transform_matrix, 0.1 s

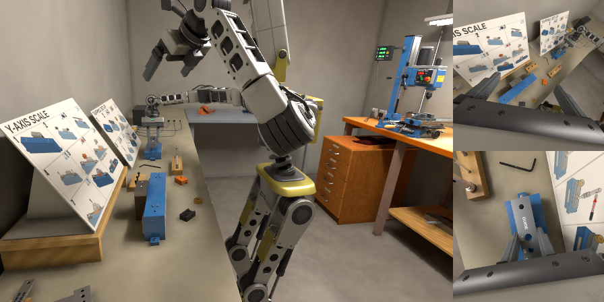R 481 -488 78, 2 35 -94, 100 -5 0, 34. L 424 188 452, 41 -62 -67, -79 -60 8, 110. Base. Camera 449 893 480, -25 -92 -32, -97 24 5
right matrix: 0.045 0.999 0.017 0.481 0.937 -0.048 0.347 -0.488 0.347 0.001 -0.938 0.078; gripper: 0.034
left matrix: 0.452 -0.794 0.407 0.424 -0.499 -0.603 -0.623 0.188 0.739 0.079 -0.669 0.452; gripper: 0.110
base: 0.000 0.000 0.000

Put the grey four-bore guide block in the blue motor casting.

right matrix: 0.046 0.999 0.019 0.481 0.936 -0.049 0.347 -0.488 0.348 0.002 -0.937 0.075; gripper: 0.000
left matrix: 0.452 -0.794 0.407 0.423 -0.498 -0.603 -0.623 0.189 0.740 0.079 -0.668 0.452
